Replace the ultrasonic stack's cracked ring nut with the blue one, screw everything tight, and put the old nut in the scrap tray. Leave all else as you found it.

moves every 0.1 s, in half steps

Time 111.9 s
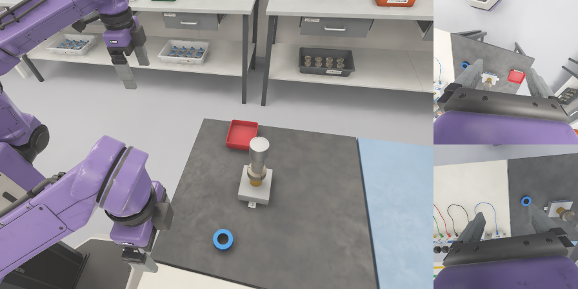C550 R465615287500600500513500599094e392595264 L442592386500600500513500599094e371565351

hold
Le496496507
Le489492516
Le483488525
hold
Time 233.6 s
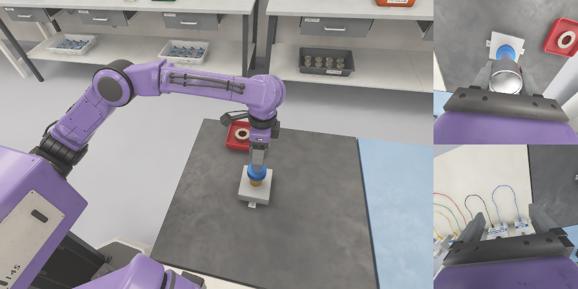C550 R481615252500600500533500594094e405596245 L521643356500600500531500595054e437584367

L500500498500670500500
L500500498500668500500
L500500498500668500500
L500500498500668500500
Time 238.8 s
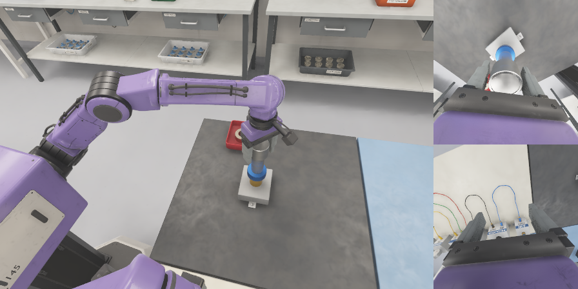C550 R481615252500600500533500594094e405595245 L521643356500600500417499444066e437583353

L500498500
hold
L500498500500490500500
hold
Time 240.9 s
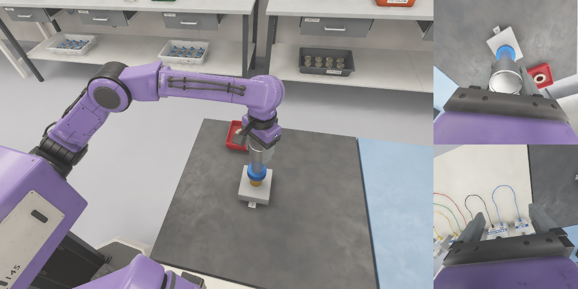C550 R481615252500600500533500594094e405595245 L521643356501600500448500586054e437583361

L500500498500668502500
L500500498500668502500e507514544
L500500498500668502500
L500500498500670500500
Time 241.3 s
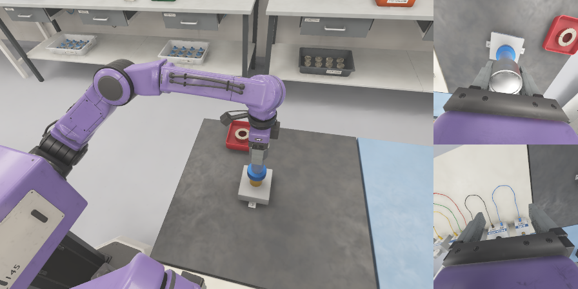C550 R481615252500600500533500594094e405595245 L521643356500600500534500594054e438584368

L500500498500668500500
L500500498500668500500
L500500498500668500500
L500500498500668500500
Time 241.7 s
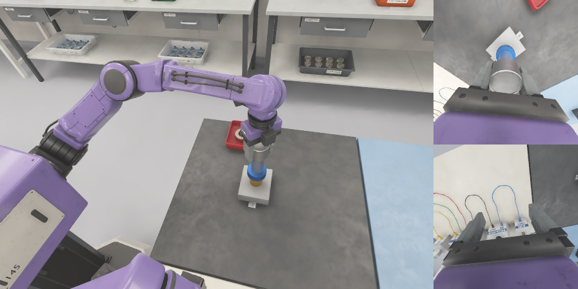C550 R481615252500600500533500594094e405595244 L521643356500600500595500532054e439587373

L500500498500670500500
L500500498500670500500e509530535
L500500498500668500500
L498500498500668500500
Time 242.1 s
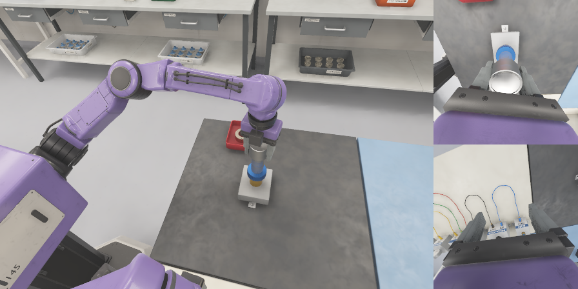C550 R481615252500600500533500594094e405595245 L521643356500600500584500446054e440591378

L498500498500668500500
L498500498500668500500
L498500498500668502500
L498500498500666502500
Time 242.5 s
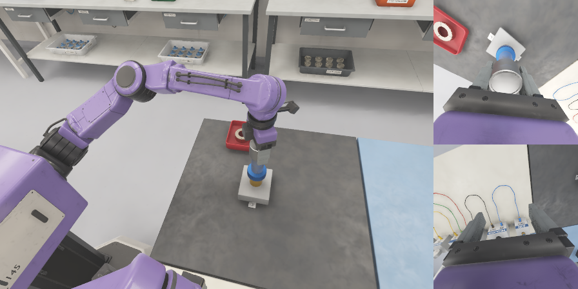C550 R481615252500600500533500594094e405595245 L521643356500600500510500401054e441595382

L498500498500656502500
L498500498500644500500e511530517
L498500500500624500500
L498500500500604500500
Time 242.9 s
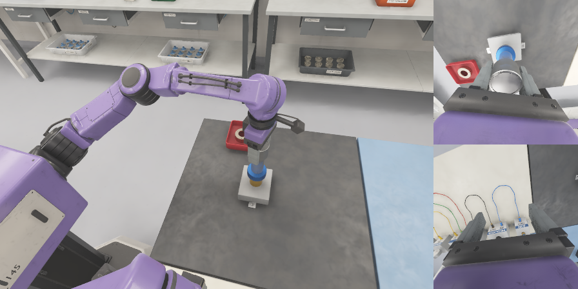C550 R481615252500600500533500594094e405595245 L521643356500600500440500420054e442599385

L498500500500584500500
L500500500500566500500
L500500500500544500500
hold
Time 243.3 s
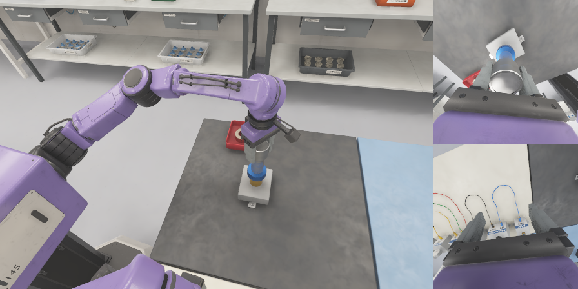C550 R481615252500600500533500594094e405595245 L521643356500600500418500442053e443601385

hold
hold
hold
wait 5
L502502500500506500537
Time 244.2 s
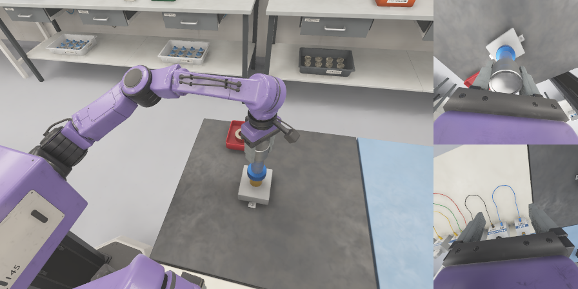C550 R481615252500600500533500594094e405595245 L521643356500600500417500444053e443601386

hold
hold
L500500500
L498482500500490500500
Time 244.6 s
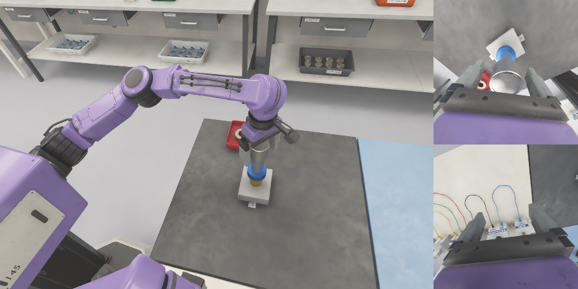C550 R481615252500600500533500594094e405595245 L521644356500600500416500446090e443601385

L498454500500466500500
L494420499500434500500
L484390499500404500500
L459386500500382500500
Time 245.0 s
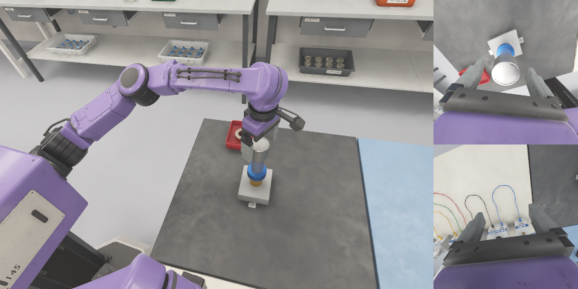C550 R481615252500600500533500594094e405595245 L520634356500600500434500425090e442597382

L426404501500372500500
L407434503500382500500
L407456503500408502500
L428474503500438502500e450470545
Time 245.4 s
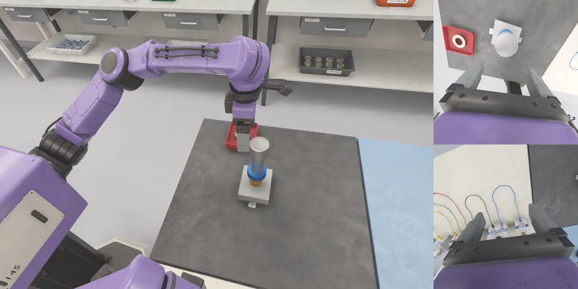C550 R481615252500600500533500594094e405595245 L509621356501600500490500401090e433586387

L457486501
L480496500
hold
hold
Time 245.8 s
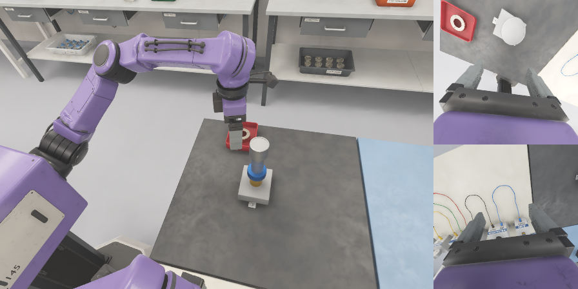C550 R481615252500600500533500594094e405595245 L504620356501600500504500400090e429584390

hold
hold
hold
hold
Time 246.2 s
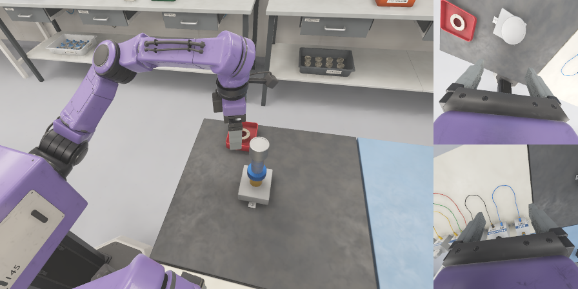C550 R481615252500600500533500594094e405595245 L503620356500600500504500400090e429584390

hold
hold
hold
hold
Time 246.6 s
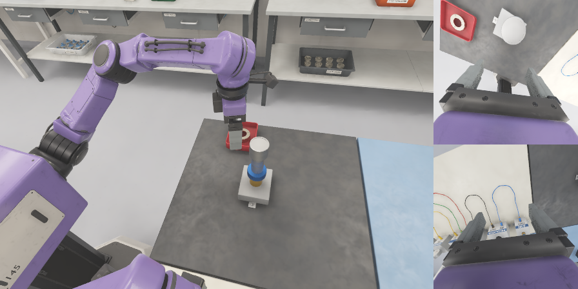C550 R481615252500600500533500594094e405595245 L503620356500600500504500400090e429584390

done
